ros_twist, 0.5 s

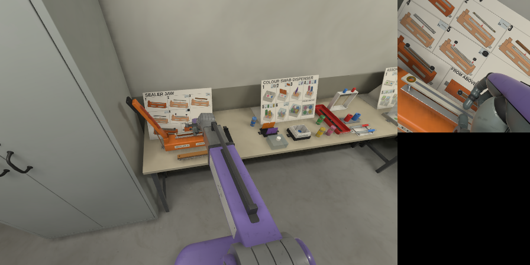R 738 62 104, -1 17 -99, 100 0 -1, 0, tips 18 36 103, 19 60 105, 7 33 73, -8 29 66, -17 31 59. Base. Head -10 47. Camera 35 157 867, 67 -12 -73, -17 -98 0

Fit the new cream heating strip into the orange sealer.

twist: {linear: {x: 0.001, y: 0.002, z: -0.040}, angular: {x: 0.02, y: 0.00, z: 0.02}}
gripper: {position: 0.001}
thumb: {thumb_x: 0.000, thumb_y: 0.000, thumb_z: 0.000}
index: {index_x: 0.000, index_y: 0.000, index_z: 0.000}
middle: {middle_x: 0.000, middle_y: 0.000, middle_z: 0.000}
ring: {ring_x: 0.000, ring_y: 0.000, ring_z: 0.000}
little: {little_x: 0.000, little_y: 0.000, little_z: 0.000}
cmd_vel: {linear: {x: 0.000, y: 0.000}, angular: {z: 0.000}}
head: {pan: 0.00, tilt: 0.00}
